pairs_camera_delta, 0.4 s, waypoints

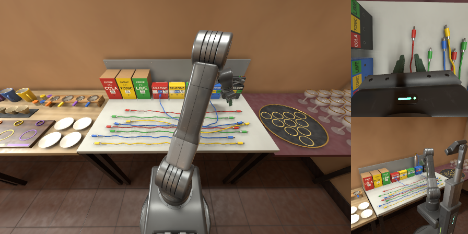R 377 -100 819, 41 60 69, 13 71 -70, 27. Base. Head 0 46. Camera 600, 0 -70 -72

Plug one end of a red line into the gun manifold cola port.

position x=+55 y=+13 z=-1 rotation rx=+0.1 ry=+6.1 rz=+5.6 | base forward=+0 left=+0 turn_left=+0.0
